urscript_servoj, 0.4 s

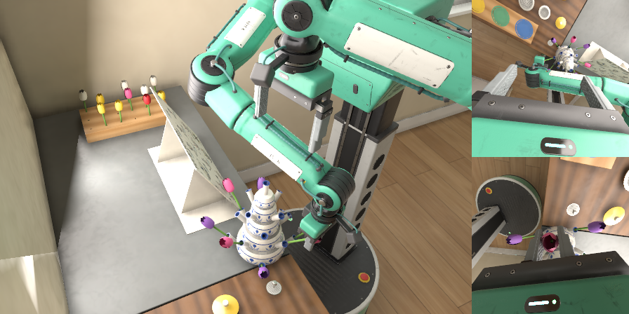R joints 80 -15 -109 82 83 -77 8, 409 206 995, 0 -8 -100, 100 2 -1, 24. L joints 116 40 -89 100 -67 103 -117, 541 180 1419, 1 -1 -100, 0 -100 1, 110. Torso joints 832. Base. Camera 980 517 1862, -50 -52 -69, -73 68 2
servoj([1.3988, -0.2625, -1.9106, 1.4301, 1.4545, -1.3409, 0.1465]) # right
rq_move(200) # right
servoj([2.0318, 0.6946, -1.5554, 1.7472, -1.1655, 1.7976, -2.0389]) # left
rq_move(0) # left
set_torso([0.832])
set_base([0.000, 0.000, 0.0000])

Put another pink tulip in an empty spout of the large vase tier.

servoj([1.3819, -0.2351, -1.9324, 1.4580, 1.4243, -1.3157, 0.1501]) # right
rq_move(202) # right
set_base([0.000, 0.000, -0.0001])
